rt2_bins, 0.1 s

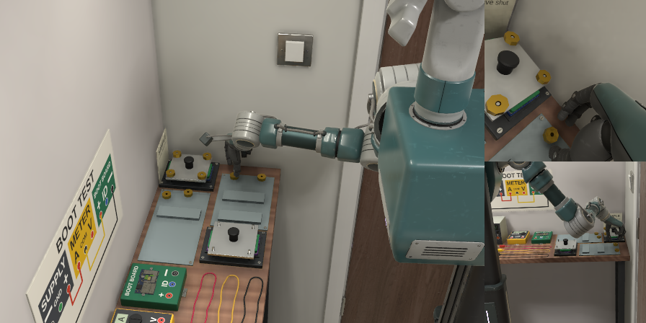R 385 -564 37, 0 -2 -100, 26 -97 1, 34, tips 15 22 125, 23 72 125, 7 71 125, -10 40 66, -21 39 59. Base. Camera 290 770 1108, 4 -78 -62, -100 -5 0

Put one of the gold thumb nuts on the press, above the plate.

0 128 128 126 128 128 128 162 128 128 128 128 128 128 128 128 128 128 128 128 128 128 128 128 128 128
